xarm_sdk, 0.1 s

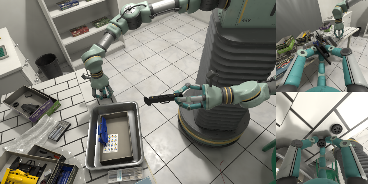R 374 -712 765, 1 0 -100, -76 65 0, 25, tips 0 -20 147, 16 10 146, -18 13 146. L 517 -339 954, 4 -99 -15, -96 -8 26, 6, tips 0 18 146, 4 -5 142, -6 -5 141. Camera 948 -372 1468, -65 -17 -74, -16 98 -8
right.set_servo_cartesian([373.7, -711.8, 764.6, -179.8, 0.4, -130.6])
right.set_gripper_position(149)
right.move_thumb(0.0, -20.2, 146.5)
right.move_index(16.1, 9.6, 146.3)
right.move_middle(-18.5, 12.7, 146.5)
left.set_servo_cartesian([517.3, -338.9, 954.2, 119.5, -72.4, -25.9])
left.set_gripper_position(34)
left.move_thumb(0.0, 17.9, 146.1)
left.move_index(4.3, -5.0, 141.6)
left.move_middle(-6.3, -4.9, 141.0)

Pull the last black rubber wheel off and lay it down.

right.set_servo_cartesian([373.1, -712.3, 769.5, -179.9, 0.4, -130.6])
right.set_gripper_position(246)
right.move_thumb(0.0, -28.2, 146.5)
right.move_index(25.1, 14.6, 146.3)
right.move_middle(-26.5, 15.7, 146.5)
left.set_servo_cartesian([517.0, -339.2, 954.5, 102.8, -47.3, -7.0])
left.set_gripper_position(0)
left.move_thumb(0.0, -1.2, 136.1)
left.move_index(-6.7, 8.0, 130.6)
left.move_middle(4.8, 7.1, 131.0)
